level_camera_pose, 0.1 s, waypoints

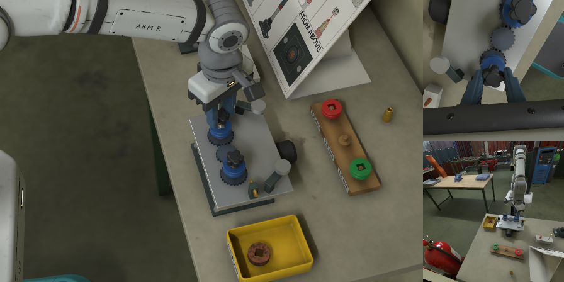R 15 944 752, 0 100 0, -74 0 -67, 29. Camera 1072, 0 81 59, 100 0 0
R504736438500600500426500433029

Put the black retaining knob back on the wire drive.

R504737438500600500426500433020
